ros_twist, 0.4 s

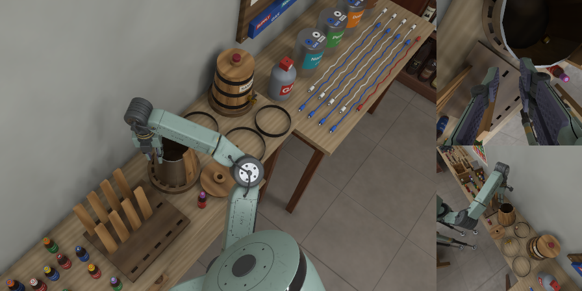R 689 96 205, -6 -10 -99, -34 -93 12, 27. Base. Camera -23 193 1496, 46 -21 -86, -33 -94 6

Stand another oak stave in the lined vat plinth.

twist: {linear: {x: -0.163, y: 0.149, z: 0.013}, angular: {x: -0.08, y: 0.02, z: -1.38}}
gripper: {position: 0.027}
cmd_vel: {linear: {x: 0.000, y: 0.000}, angular: {z: 0.000}}
